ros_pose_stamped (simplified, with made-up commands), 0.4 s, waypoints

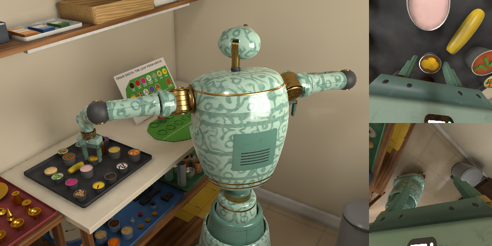R 339 -389 92, 0 0 -100, 0 -100 0, 110. L 308 618 33, -2 0 -100, 55 84 -1, 63. Base. Camera -1211 535 994, 85 -21 -47, -25 -97 -3
right_pose: {position: {x: 0.3390, y: -0.3887, z: 0.0922}, orientation: {x: -1.000, y: 0.000, z: 0.002, w: 0.001}}
right_gripper: {position: 0.1100}
left_pose: {position: {x: 0.3078, y: 0.6178, z: 0.0325}, orientation: {x: -0.285, y: -0.958, z: 0.004, w: 0.007}}
left_gripper: {position: 0.0633}
base: {forward: 0.0000, left: 0.0000, turn_left: 0.000}

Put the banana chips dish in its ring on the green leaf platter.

right_pose: {position: {x: 0.3390, y: -0.3891, z: 0.0921}, orientation: {x: -1.000, y: 0.000, z: 0.002, w: 0.001}}
left_pose: {position: {x: 0.3081, y: 0.6175, z: 0.0268}, orientation: {x: -0.285, y: -0.958, z: 0.003, w: 0.006}}
base: {forward: 0.0001, left: -0.0002, turn_left: 0.000}
